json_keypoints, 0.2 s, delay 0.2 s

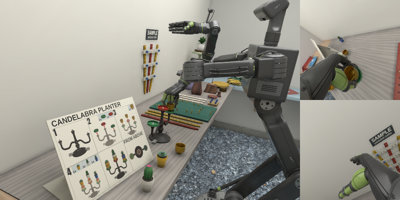R 506 -123 569, 62 75 -23, 78 -61 13, 96, tips 15 -12 123, 21 106 124, 4 106 125, -13 107 122, -28 104 102. L 466 56 151, -1 2 -100, -78 -62 0, 40, tips 15 -16 124, 24 -72 126, 6 -72 125, -10 -40 65, -21 -39 59. Base. Camera 296 1258 545, 22 -93 -29, -96 -26 9
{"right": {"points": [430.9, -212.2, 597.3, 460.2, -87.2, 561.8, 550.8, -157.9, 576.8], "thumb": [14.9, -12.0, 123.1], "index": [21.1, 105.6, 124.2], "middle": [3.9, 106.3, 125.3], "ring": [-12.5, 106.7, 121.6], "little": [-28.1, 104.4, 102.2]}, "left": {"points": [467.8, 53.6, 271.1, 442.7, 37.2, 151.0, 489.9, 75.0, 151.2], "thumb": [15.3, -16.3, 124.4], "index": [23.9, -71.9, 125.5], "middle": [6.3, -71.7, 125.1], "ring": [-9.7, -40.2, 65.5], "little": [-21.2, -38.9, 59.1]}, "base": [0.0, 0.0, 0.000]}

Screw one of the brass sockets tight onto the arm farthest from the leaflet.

{"right": {"points": [430.3, -211.9, 597.7, 459.6, -86.9, 562.0, 550.3, -157.7, 577.2]}, "left": {"points": [467.0, 53.4, 270.6, 444.5, 56.0, 150.7, 488.6, 53.7, 150.6], "thumb": [17.0, -46.3, 116.2], "index": [21.8, -55.6, 121.4], "middle": [5.8, -56.2, 119.9], "ring": [-9.7, -40.1, 60.2], "little": [-20.2, -39.3, 54.8]}, "base": [0.1, 0.0, 0.000]}
